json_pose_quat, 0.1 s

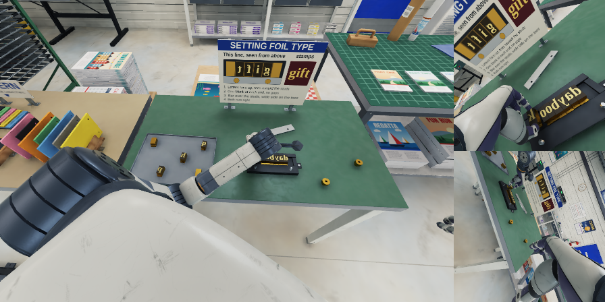R 469 -340 209, 41 -12 -91, 48 87 10, 96, tips 15 -12 123, 21 106 124, 4 106 125, -13 107 122, -28 104 102. L 519 195 58, 0 0 -100, -83 -56 0, 17, tips 15 -25 124, 15 -68 125, 7 -45 63, -10 -42 56, -22 -42 51. Base. Head 37 54. Camera 109 44 649, 47 36 -81, 60 -80 0
{"right": {"position": [0.469, -0.340, 0.209], "rotation": [0.217, 0.252, 0.943, -0.004], "gripper": 0.096, "thumb": [0.015, -0.012, 0.123], "index": [0.021, 0.106, 0.124], "middle": [0.004, 0.106, 0.125], "ring": [-0.013, 0.107, 0.122], "little": [-0.028, 0.104, 0.102]}, "left": {"position": [0.519, 0.195, 0.058], "rotation": [0.001, 0.882, -0.471, 0.002], "gripper": 0.017, "thumb": [0.015, -0.025, 0.124], "index": [0.015, -0.068, 0.125], "middle": [0.007, -0.045, 0.063], "ring": [-0.010, -0.042, 0.056], "little": [-0.022, -0.042, 0.051]}, "base": [0.000, 0.000, 0.000], "head": [0.646, 0.938]}

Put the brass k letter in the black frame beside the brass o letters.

{"left": {"position": [0.519, 0.196, 0.056], "rotation": [0.000, 0.881, -0.472, 0.002], "gripper": 0.002, "thumb": [0.016, -0.042, 0.119], "index": [0.017, -0.050, 0.120], "ring": [-0.010, -0.042, 0.057], "little": [-0.021, -0.041, 0.051]}, "head": [0.648, 0.935]}
